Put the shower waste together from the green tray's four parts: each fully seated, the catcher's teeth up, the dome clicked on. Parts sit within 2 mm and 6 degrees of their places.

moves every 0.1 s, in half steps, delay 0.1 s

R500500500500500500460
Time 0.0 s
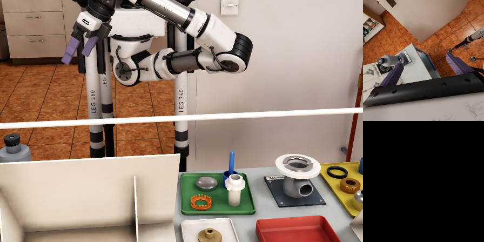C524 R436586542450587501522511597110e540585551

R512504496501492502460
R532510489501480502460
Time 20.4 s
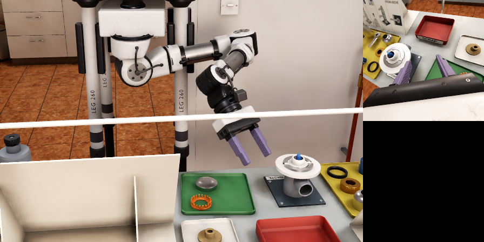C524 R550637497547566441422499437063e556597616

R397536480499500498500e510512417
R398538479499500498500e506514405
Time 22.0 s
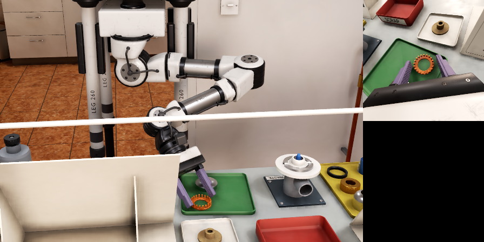C524 R518661488549563440422500437063e557609582

hold
R500500500500502500477
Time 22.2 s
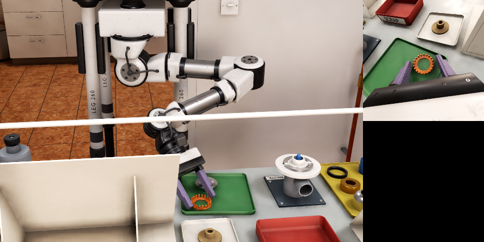C524 R518661488549563440422500437063e557609582

hold
R501500502500500500500
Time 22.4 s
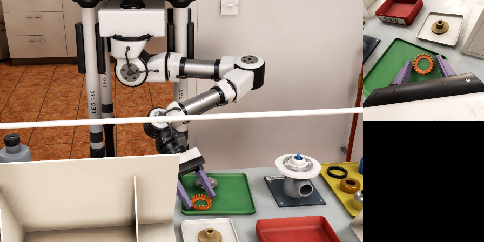C524 R518661488548563439422500438063e557609582

hold
R500500500
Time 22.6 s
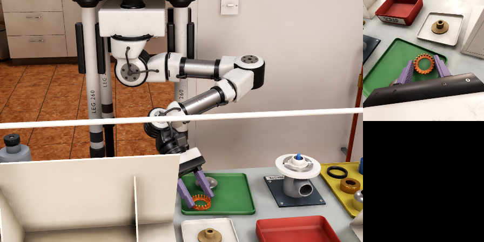C524 R518661488548563439422500438051e557609583

hold
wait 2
R515470503500492500500
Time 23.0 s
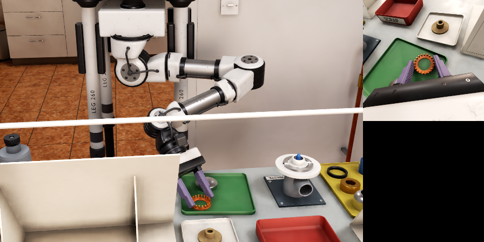C524 R518661488548563439422500438051e557609583

R535442508500484500500e500464513
R558432515500478500500e503456529
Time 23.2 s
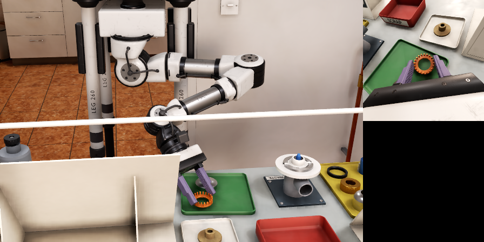C524 R522655489551563442425500433051e557606584

R579438518500476500500
R590442520500476500500
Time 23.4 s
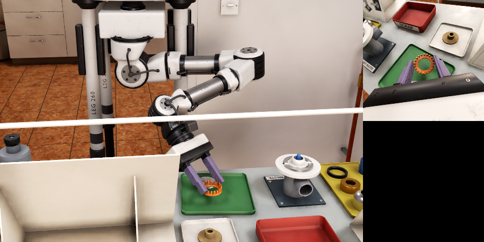C524 R527650490555563446430500429051e557603586

R593448520499476498500
R596450520499474498500
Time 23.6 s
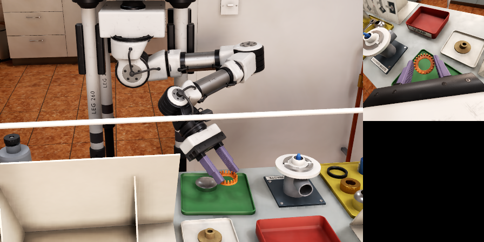C524 R540643493561563452438500421051e557599594

R597454522500474500500
R598458523500476500500
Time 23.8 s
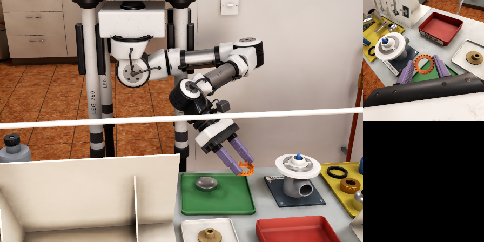C524 R550638496565563458446500416051e557598598

R598460523502476499500
R600464522500474497500e498478522
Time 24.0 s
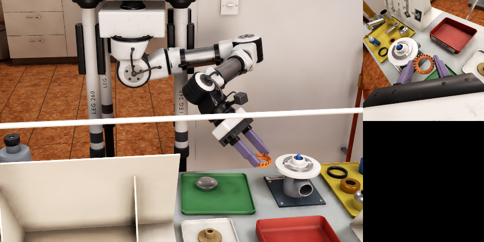C524 R561634498568563464454500411051e557596602

R597472522499476498500
R586486521500478500500
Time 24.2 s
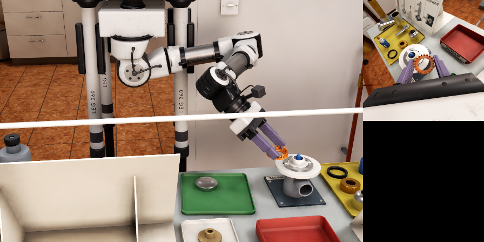C524 R571630501572563470462500408051e557594604

R568498517500482500500
R539502510
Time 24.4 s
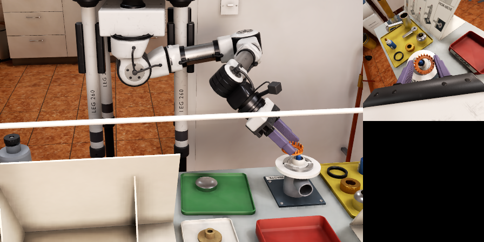C524 R577630502573564475467500406051e557594604

hold
hold
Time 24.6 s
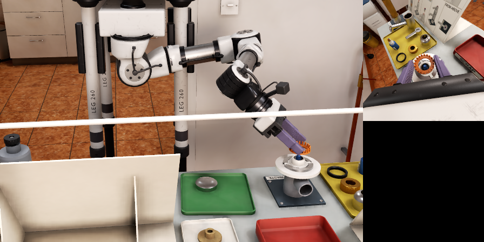C524 R581630503574563476469500405051e557594605

hold
R499518498
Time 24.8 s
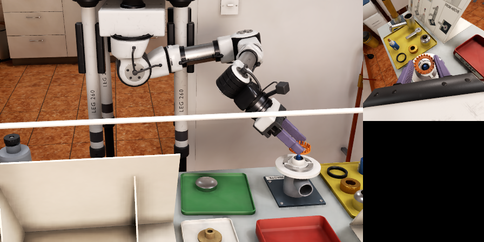C524 R580630503574563476469500405051e557594605

R497534500
R498538501
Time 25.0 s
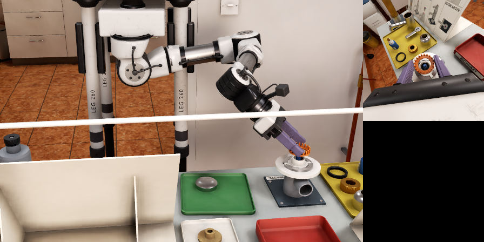C524 R580633503574563476469500405051e557595605

R500532500
R500524500
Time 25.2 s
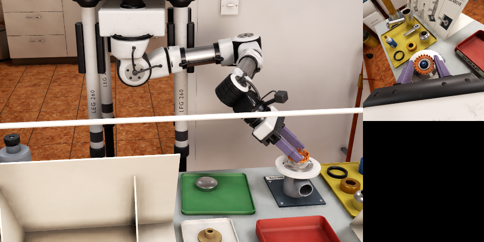C524 R580637503574563476469500405051e557598605

R500520500
R500512500
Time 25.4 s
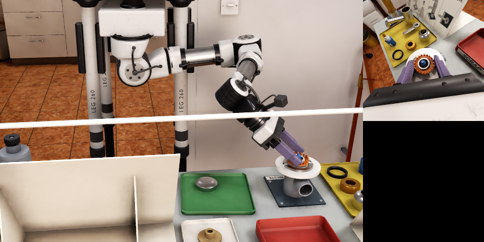C524 R580639503574563476469500405051e557598605

R500504500
hold
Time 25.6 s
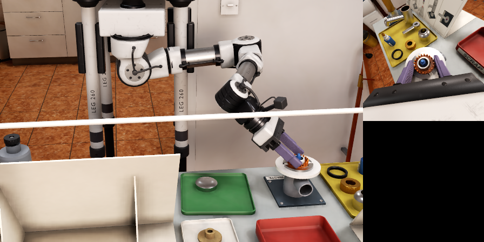C524 R580640503574563476469500405051e557599605

hold
R501502502
R501502502500500500521
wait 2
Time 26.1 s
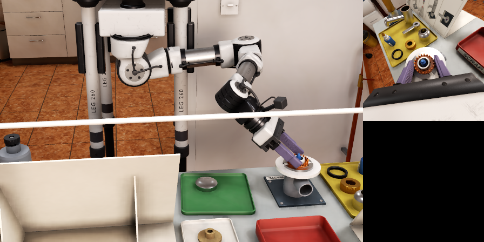C524 R580640503574563476469500405057e557599605

R503500500
hold
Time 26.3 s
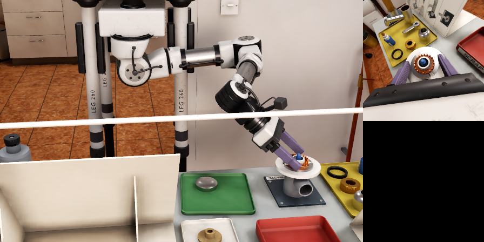C524 R580640503574563476469500405072e557599605

hold
R494498499
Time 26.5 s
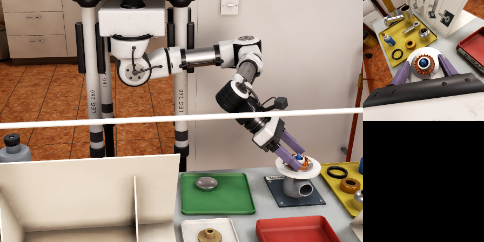C524 R580640503574563476469500405072e557599605

R467490504
R437486507500498500495
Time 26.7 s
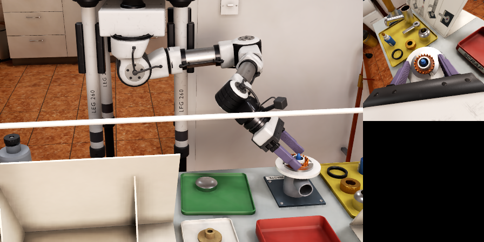C524 R579640503574563476469500405072e557599605

R412494512
R399506512501496502500e500488464
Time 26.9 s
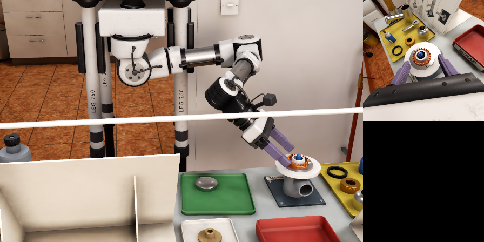C524 R572638504574563476470500405071e557598604

R395514513e492452455
R393520514501496502500e485430443
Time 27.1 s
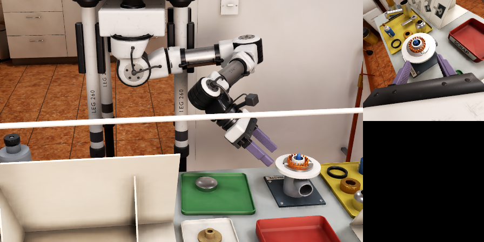C524 R560639506574563477471500404067e557597601

R393522514501496502500e484444436
R395526513501496502500e480456424
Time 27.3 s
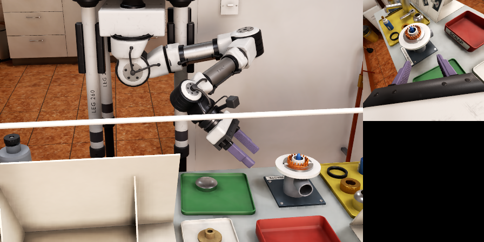C524 R546641507574563478472500404067e555588591

R395530513501496502500e478470415
R400532514501496502500e471468410
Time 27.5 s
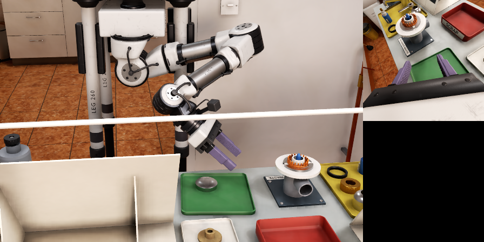C524 R535645509575563479473500404067e553584583

R415534512501496502500e473488416
R435534509e482510430
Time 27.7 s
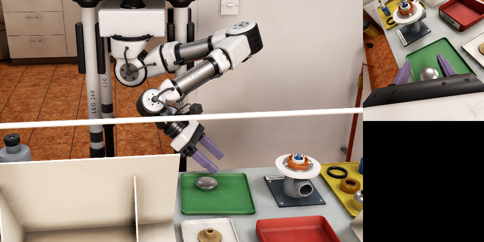C524 R528647510575563480474500403067e551582578

R463524505
hold
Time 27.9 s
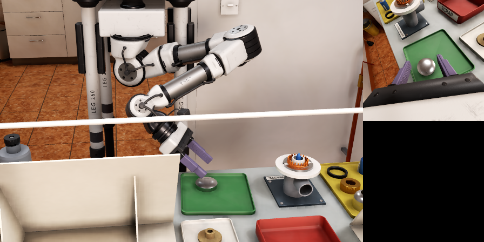C524 R522651510575564480475500403067e549583570

hold
hold
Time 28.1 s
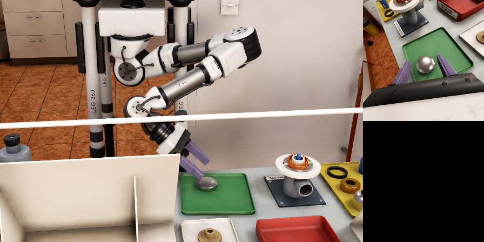C524 R521651510575564481475500403067e549584568

R509528495
R516554495
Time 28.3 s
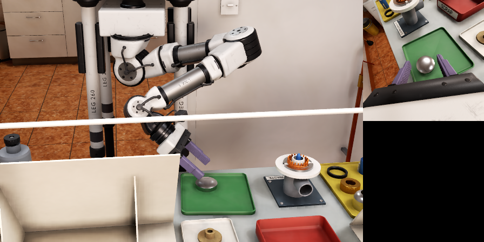C524 R522653510575564481475500403067e549585568

R512552496501500502500e500516490
R504532499e494500489
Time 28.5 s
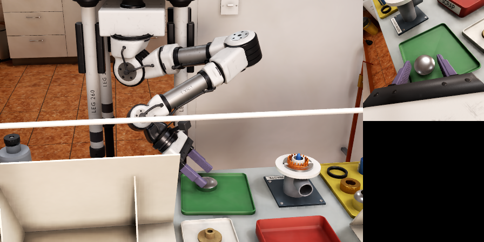C524 R523658510574564481475500403067e549587567

R500514500500500500500e498498494
Re497498497
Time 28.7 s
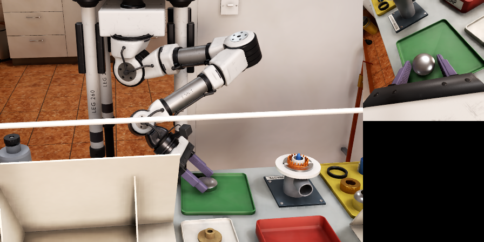C524 R523661510574564481475500403067e549587566

R500502500
R500500500500500500480
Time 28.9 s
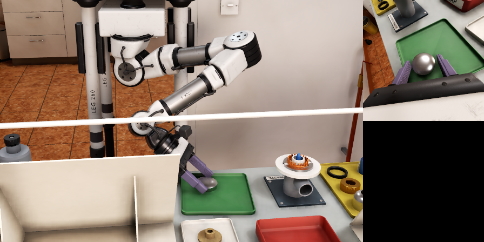C524 R523661510574564481475500403067e549587566

hold
hold
hold
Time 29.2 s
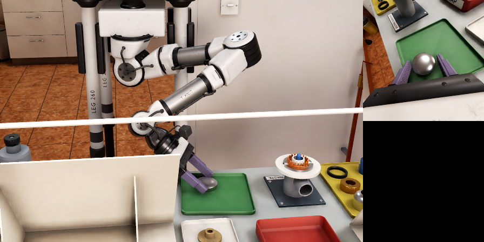C524 R523661510574564481475500403063e549587566

hold
hold
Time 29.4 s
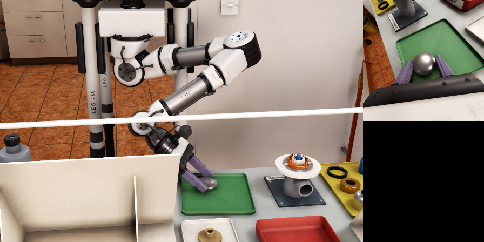C524 R523661510574564481475500403057e549587566

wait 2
R512472498500502500500
R527444496500506500500
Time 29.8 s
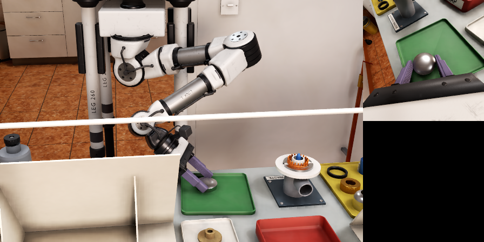C524 R523661509574564481475500403057e549587566

R552434494500508500500
R571438492500508500500
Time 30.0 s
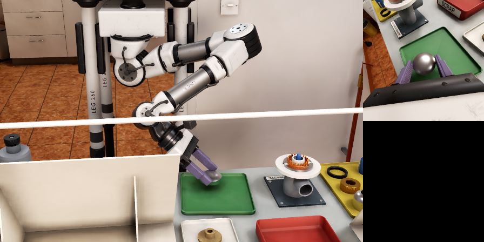C524 R529652509574564479472500404057e550580575

R584444489500508500500e515482596
R586448489500510500500e517504594
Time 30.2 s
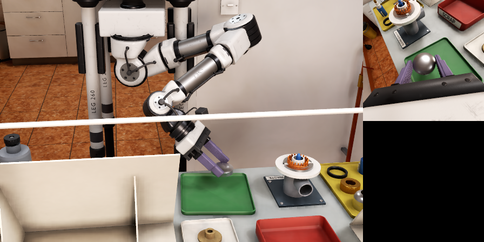C524 R538646508573565477469501405057e551577585

R588452488499510498500e519526587
R590452487499508498500e518534576
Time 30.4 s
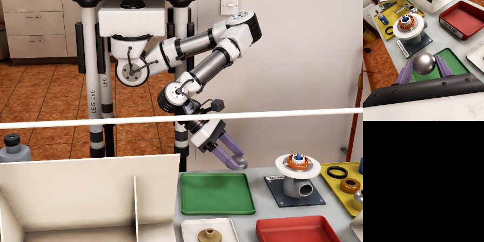C524 R545642507572565475467501406057e552578590

R591456488499508498500
R592460490499508498500
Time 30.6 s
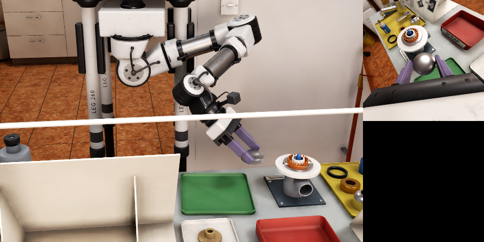C524 R557636505571564472463500407057e554582601

R594464489500510500500
R592470487500510500500
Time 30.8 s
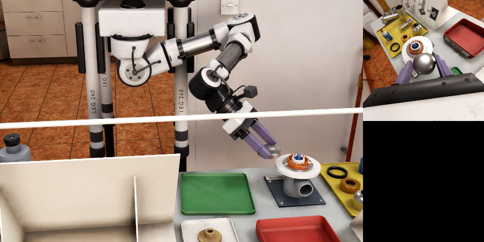C524 R564633505571564471461501408057e554582604

R579484490497508500500
R562498494497506500500
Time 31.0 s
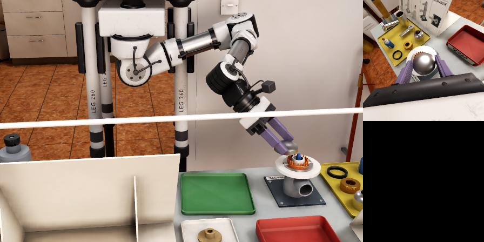C524 R574630503569565468458501409057e553582609

R535504495
R512502498
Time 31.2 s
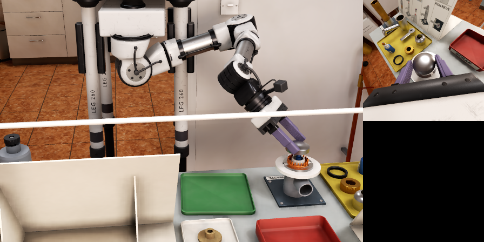C524 R580630503569564466456500410057e554584611

hold
hold
